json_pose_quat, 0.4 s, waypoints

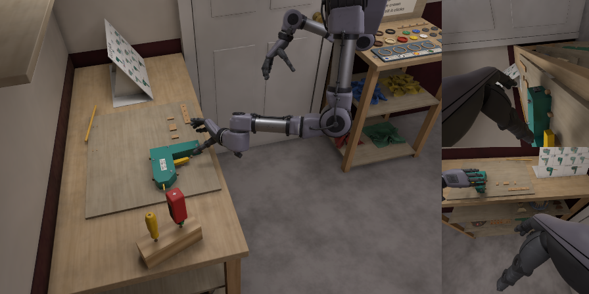R 222 -64 1049, -37 44 -82, 92 6 -39, 96, tips 15 -12 123, 26 105 124, 5 106 125, -16 106 122, -40 102 103. L 491 302 945, 85 11 -51, -22 96 -15, 96, tips 15 12 123, 26 -102 126, 5 -105 125, -16 -104 122, -39 -99 105. Base. Camera 133 1263 1846, 19 -71 -68, -97 -23 -4
{"right": {"position": [0.222, -0.064, 1.049], "rotation": [0.299, -0.686, -0.663, -0.019], "gripper": 0.096, "thumb": [0.015, -0.012, 0.123], "index": [0.026, 0.105, 0.124], "middle": [0.005, 0.106, 0.125], "ring": [-0.016, 0.106, 0.122], "little": [-0.040, 0.102, 0.103]}, "left": {"position": [0.491, 0.302, 0.945], "rotation": [0.494, -0.133, 0.859, -0.013], "gripper": 0.096, "thumb": [0.015, 0.012, 0.123], "index": [0.026, -0.102, 0.126], "middle": [0.005, -0.105, 0.125], "ring": [-0.016, -0.104, 0.122], "little": [-0.039, -0.099, 0.105]}, "base": [0.000, 0.000, 0.000]}

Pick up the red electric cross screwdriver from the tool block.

{"left": {"position": [0.488, 0.319, 0.990], "rotation": [0.449, -0.154, 0.880, -0.026], "gripper": 0.075, "thumb": [0.015, -0.004, 0.124], "index": [0.025, -0.093, 0.125], "middle": [0.005, -0.090, 0.125], "ring": [-0.015, -0.092, 0.122], "little": [-0.037, -0.091, 0.108]}}
